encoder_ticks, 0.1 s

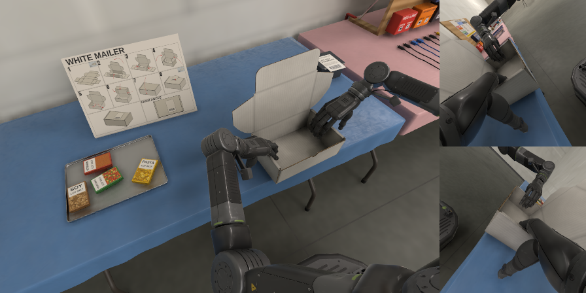R joints 48 28 -42 69 91 -79 -75, 507 -131 798, -1 17 -99, -6 98 17, 96, tips 15 -10 124, 21 101 125, 4 104 126, -12 105 121, -29 105 102. L joints 35 29 -25 81 80 -82 -66, 484 159 799, 2 -17 -99, -8 98 -17, 96, tips 15 11 123, 21 -103 125, 4 -104 125, -12 -105 121, -27 -102 104. Torso joints 284. Base. Camera 107 423 1454, 60 -20 -77, -39 -92 -6
2593,2371,1573,2833,3085,1149,1197,96,15,-10,124,21,101,125,4,104,126,-12,105,121,-29,105,102,2447,2373,1769,2975,2957,1112,1292,96,15,11,123,21,-103,125,4,-104,125,-12,-105,121,-27,-102,104,284,0,0,2048

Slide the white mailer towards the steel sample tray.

2593,2371,1575,2827,3086,1149,1198,95,15,-10,124,21,94,127,4,104,126,-12,105,122,-30,106,101,2446,2374,1772,2968,2960,1111,1290,96,15,10,124,20,-104,125,4,-104,125,-12,-105,121,-28,-102,103,284,2,2,2048
